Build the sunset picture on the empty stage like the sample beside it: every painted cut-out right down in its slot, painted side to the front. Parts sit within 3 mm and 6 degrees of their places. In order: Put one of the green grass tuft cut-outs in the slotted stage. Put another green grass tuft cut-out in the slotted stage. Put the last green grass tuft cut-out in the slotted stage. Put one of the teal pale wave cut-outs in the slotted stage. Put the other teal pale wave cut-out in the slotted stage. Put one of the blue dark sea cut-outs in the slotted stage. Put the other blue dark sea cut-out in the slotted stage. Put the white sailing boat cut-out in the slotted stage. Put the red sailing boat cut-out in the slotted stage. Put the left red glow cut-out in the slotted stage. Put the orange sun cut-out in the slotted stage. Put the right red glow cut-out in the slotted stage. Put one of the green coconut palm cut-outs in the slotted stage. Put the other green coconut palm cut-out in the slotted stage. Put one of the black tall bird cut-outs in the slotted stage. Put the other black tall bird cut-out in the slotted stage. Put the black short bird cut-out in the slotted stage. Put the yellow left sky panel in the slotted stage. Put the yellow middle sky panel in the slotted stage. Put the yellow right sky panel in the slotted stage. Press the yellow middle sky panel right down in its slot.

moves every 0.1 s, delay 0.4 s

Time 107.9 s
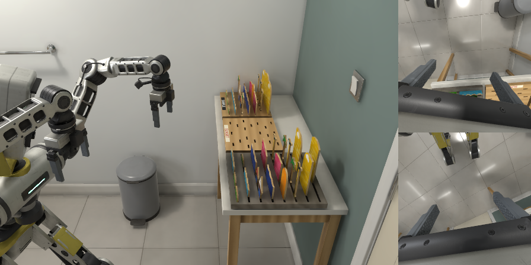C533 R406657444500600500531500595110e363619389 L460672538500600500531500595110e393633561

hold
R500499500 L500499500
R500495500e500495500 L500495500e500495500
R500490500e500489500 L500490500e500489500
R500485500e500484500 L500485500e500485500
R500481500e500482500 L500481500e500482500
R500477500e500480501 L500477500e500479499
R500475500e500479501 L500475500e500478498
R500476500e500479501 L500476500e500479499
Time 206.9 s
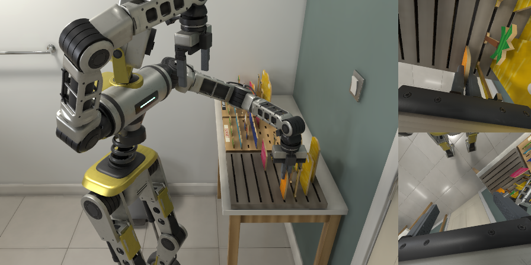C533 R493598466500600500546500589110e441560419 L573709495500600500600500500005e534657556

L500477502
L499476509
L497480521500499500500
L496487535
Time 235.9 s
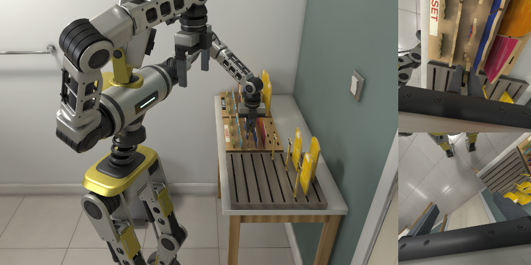C533 R493598466500600500546500589110e441560419 L549708572500600500600500501012e499617609

hold
L500492500500500500507
L500483500e494496502
L500472500e489493504
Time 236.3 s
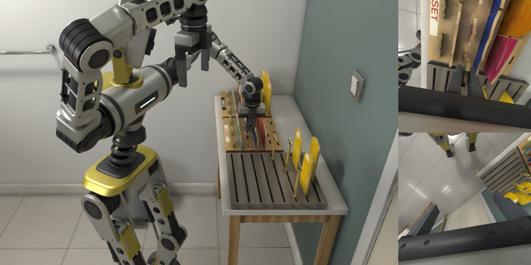C533 R493598466500600500546500589110e441560419 L549708573500600500600500501012e499617609

L501465498
L506467491
L513475482
L523486471
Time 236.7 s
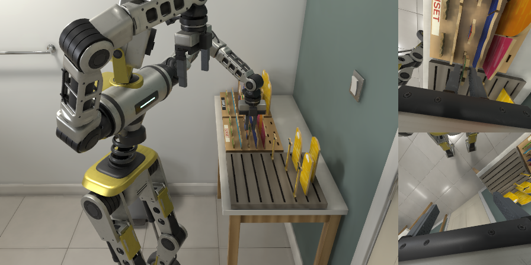C533 R493598466500600500546500589110e441560419 L549703572500600500600500501019e497616609

L530493462
L533496456
L535495455
L535495455
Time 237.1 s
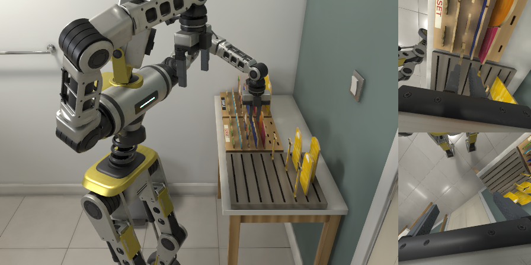C533 R493598466500600500546500589110e441560419 L553691567500600500600500501019e496615610

L534495455
L531497458
L527499464
L519505476
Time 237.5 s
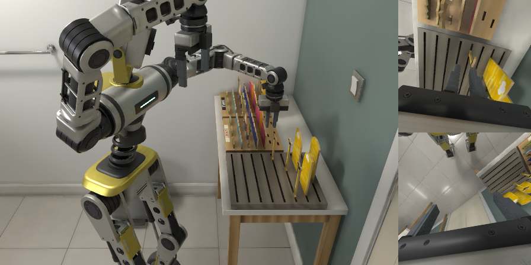C533 R493598466500600500546500589110e441560419 L568688549500600500600500501019e514633600

L511509487
L504507495
hold
L500501500
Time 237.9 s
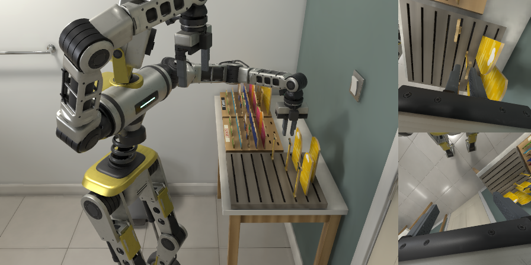C533 R493598466500600500546500589110e441560419 L581687532499600500600501501019e528643582

hold
L500501500
L500506500
L500513500
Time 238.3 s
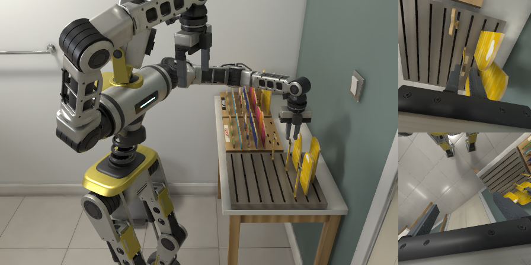C533 R493598466500600500546500589110e441560419 L583690530500600500600500501019e530645578

L500522500
L500527500
L500522500e498504501
L500514500500501499500
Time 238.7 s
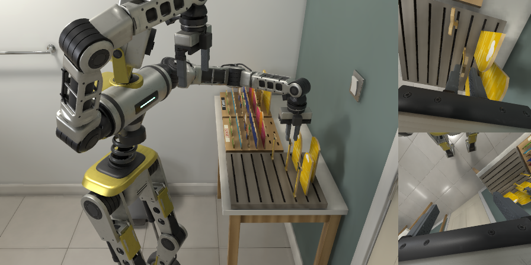C533 R493598466500600500546500589110e441560419 L583691530500600500600500501019e530645578

L500506500
hold
hold
L500500500500500500481
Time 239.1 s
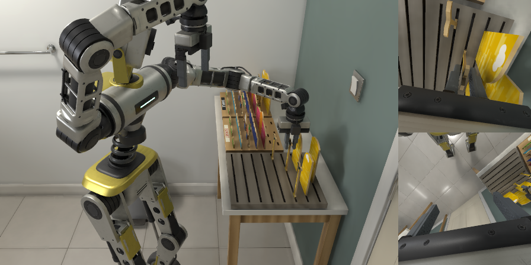C533 R493598466500600500546500589110e441560419 L583701530500600500600500501019e529648578

hold
hold
hold
L500499500
L500494500
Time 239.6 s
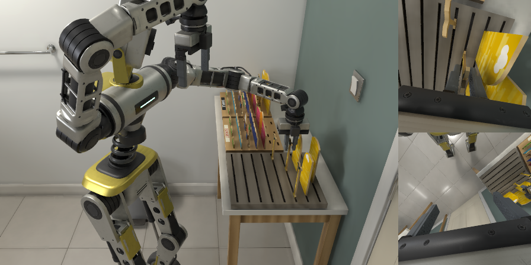C533 R493598466500600500546500589110e441560419 L583702530501600500600499500015e529648578

L500487500
L500480502500499500500
L500476505
L499479516
L498486528
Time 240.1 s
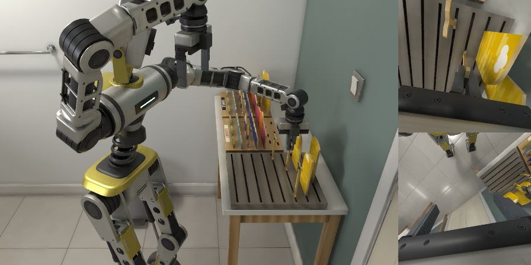C533 R493598466500600500546500589110e441560419 L583701530500600500600500500006e529648578

L497493540
L496497548
L495500553
L496501553
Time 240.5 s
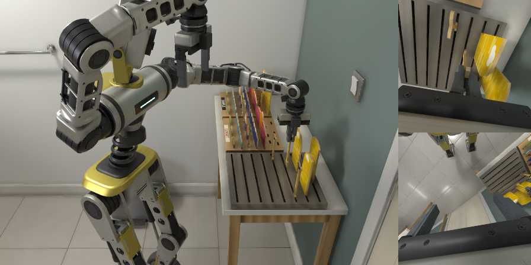C533 R493598466500600500546500589110e441560419 L583692533501600500600499501006e529645581

L496501553
L496501553
L496501554
L496501553
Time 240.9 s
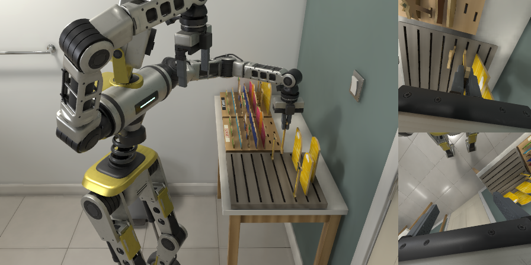C533 R493598466500600500546500589110e441560419 L581690553500600500600500501006e520639593

L496501553
L496502553
L496502552
L496503550
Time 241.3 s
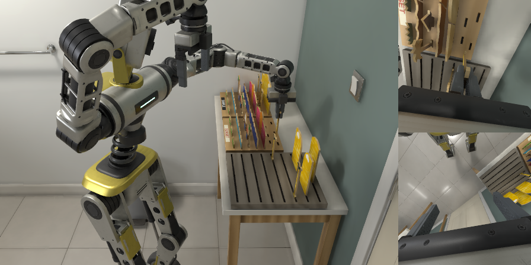C533 R493598466500600500546500589110e441560419 L578691576500600500600500501006e511631602

L496506541
L497510531
L499511519
L499510509
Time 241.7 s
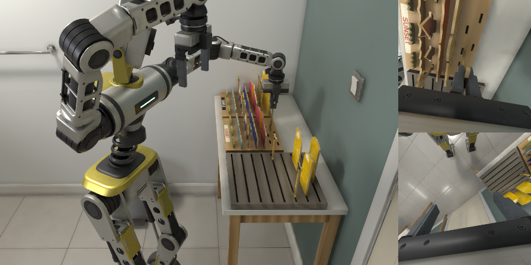C533 R493598466500600500546500589110e441560419 L576692599500600500600500501006e505624606

L500506503
hold
hold
L500500499
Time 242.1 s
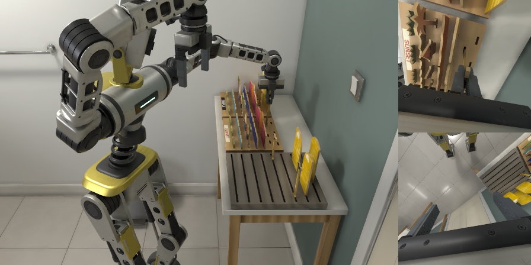C533 R493598466500600500546500589110e441560419 L575695613500600500600500501006e504624606

hold
hold
L500501500
L500502500
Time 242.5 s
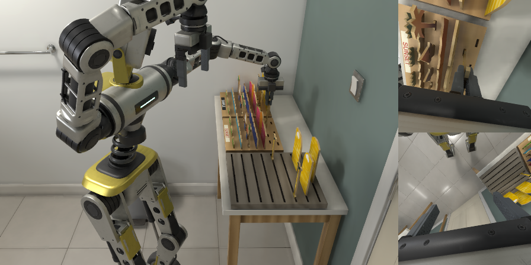C533 R493598466500600500546500589110e441560419 L575697614500600500600500501006e505624606

L499504500
L499505500
L500505500
L500506500
L500506500
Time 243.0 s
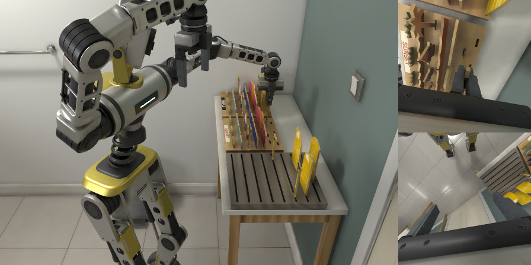C533 R493598466500600500546500589110e441560419 L575697614500600500600500501006e505624606

L500506500
L500506500
L500506500
hold
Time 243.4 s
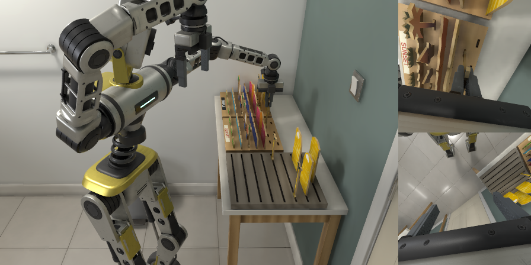C533 R493598466500600500546500589110e441560419 L574699614500600500600500501006e505625606

L501501499500501500510
L501500499500501500506
L500500500500500500500
hold
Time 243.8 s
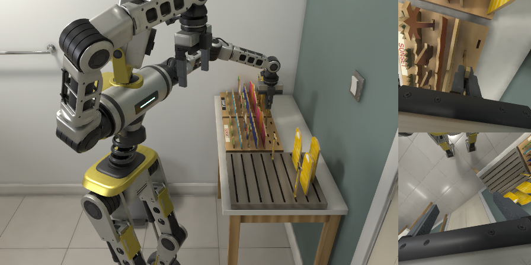C533 R493598466500600500546500589110e441560419 L574702614500600500600500501006e506626606

L500500500
hold
hold
hold
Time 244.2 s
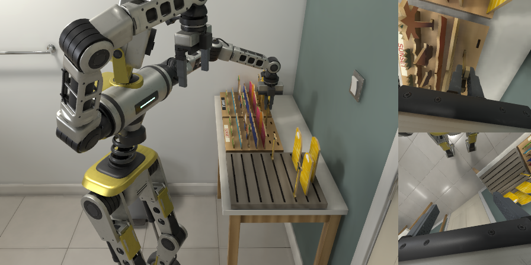C533 R493598466500600500546500589110e441560419 L574702614500600500600500501012e506626606

hold
hold
hold
hold
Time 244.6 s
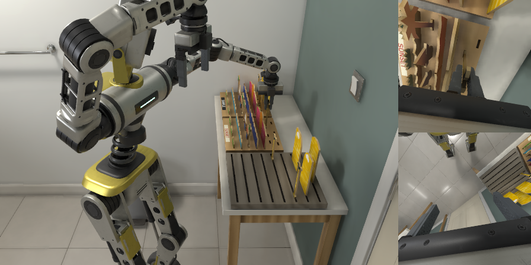C533 R493598466500600500546500589110e441560419 L574702614500600500600500501012e506626606

L500493500500500500507
L500483499
L500472495
L500467489
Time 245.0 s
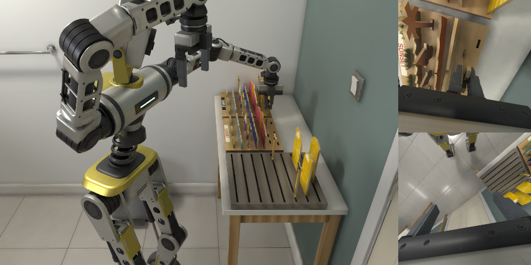C533 R493598466500600500546500589110e441560419 L574702614500600500600500501012e506626606

L501472477
L502483465
L502493454
L503498446
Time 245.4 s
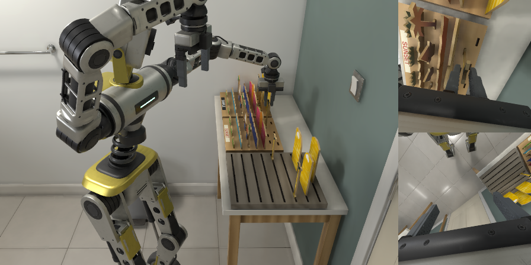C533 R493598466500600500546500589110e441560419 L575695613500600500600500501019e504624606

L503500443
L503500442
L503500443
L503500443e521520483
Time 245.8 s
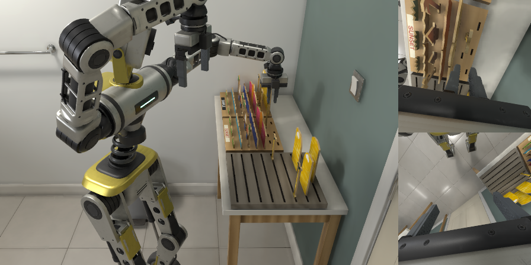C533 R493598466500600500546500589110e441560419 L576687599500600500600500501019e504623607

L503500443
L502500443
L502500443
L503500443
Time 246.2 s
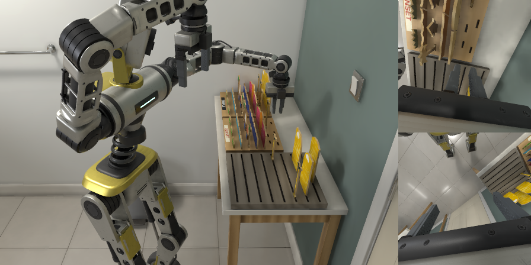C533 R493598466500600500546500589110e441560419 L577687574500600501600500501019e511631602

L503500443
L502500443
L502500443
L503500444
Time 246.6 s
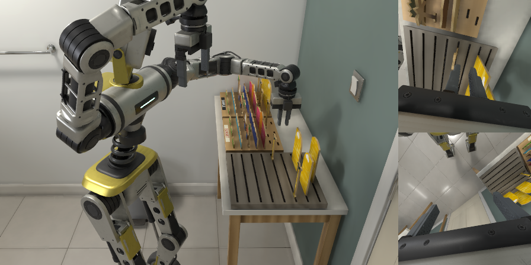C533 R493598466500600500546500589110e441560419 L579687549500600500600500501019e521639592

L503500443
L503500444
L502501449
L502503456
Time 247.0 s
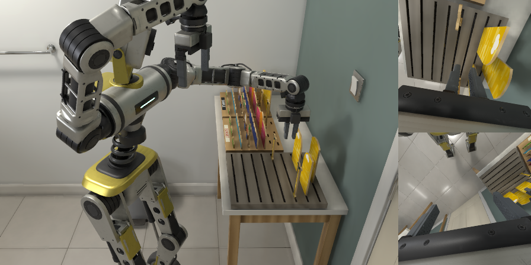C533 R493598466500600500546500589110e441560419 L581687524500600500600500501019e532646575

L502507470e504498474
L501510484
L500507494
L500503498
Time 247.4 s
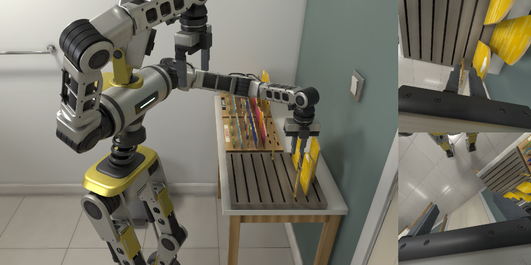C533 R493598466500600500546500589110e441560419 L583687501500600501600500501019e538648555

hold
hold
L500506501
L501514501
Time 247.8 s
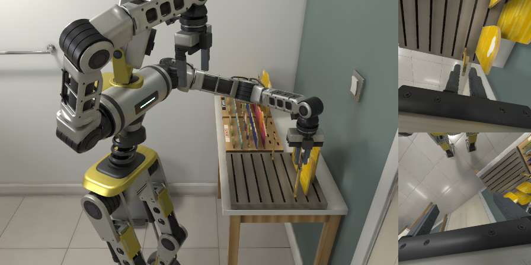C533 R493598466500600500546500589110e441560419 L583690492500600500600500501019e539648547

L501522501
L500526500
L500522500
L500515500
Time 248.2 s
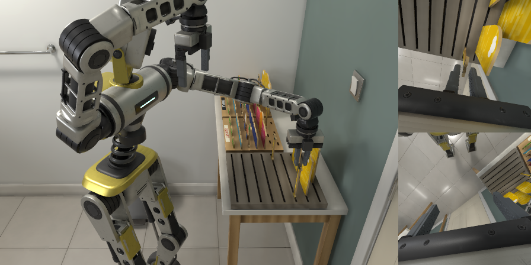C533 R493598466500600500546500589110e441560419 L583692492500600500600500501019e539648547

L500507500
hold
hold
L500500501500500500481
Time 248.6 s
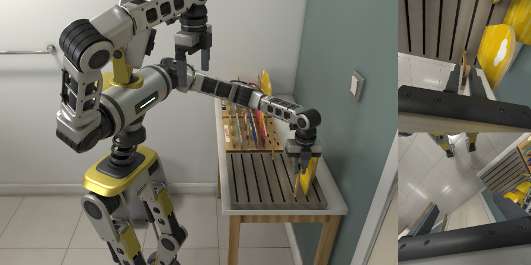C533 R493598466500600500546500589110e441560419 L584701492500600500600500501019e538652547

hold
L500500500
hold
L500499500
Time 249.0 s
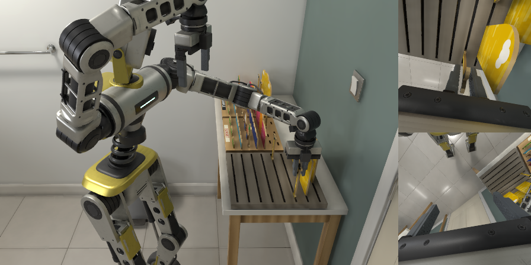C533 R493598466500600500546500589110e441560419 L583702492500600500600500501017e538653547

L500494500
L500487500
L500480500
L500476503
L499478512
L499484523
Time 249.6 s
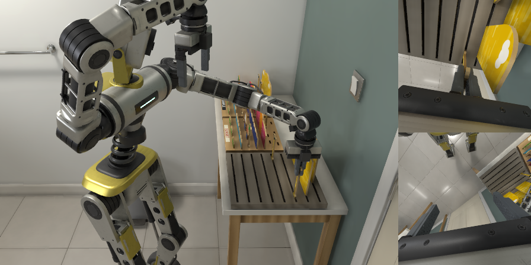C533 R493598466500600500546500589110e441560419 L583701492500600500600500501006e538652548

L498491536
L497497545
L497500551
L497501552
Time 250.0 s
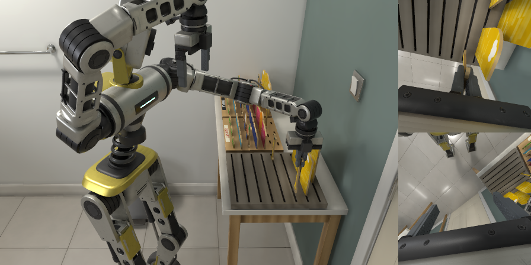C533 R493598466500600500546500589110e441560419 L583692494500600500600500501006e539649550

L497501553
L497501553e483487541
L497501552
L496502552
